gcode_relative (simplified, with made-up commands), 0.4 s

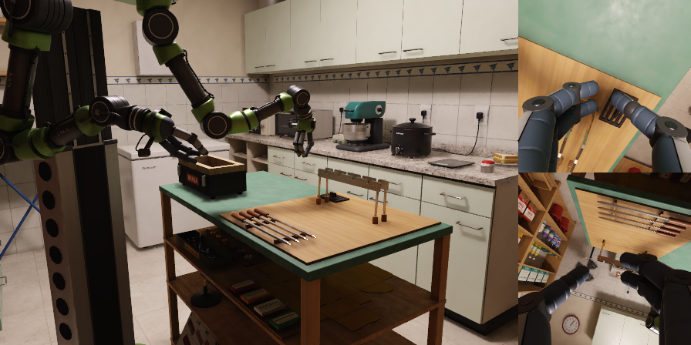R 439 -82 288, 53 59 -60, -84 41 -34, 34, tips 0 -26 146, 12 25 147, -12 25 147. L 451 618 186, -4 -12 -99, 23 97 -12, 14, tips 0 16 146, 12 -15 146, -12 -15 146. Base. Camera 1040 -890 440, -46 87 -20, 89 46 -2

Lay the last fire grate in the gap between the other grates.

T2 G91 G1 X84.5 Y3.5 Z0.1 A0.2 B-0.5 C-12.9 S13.3
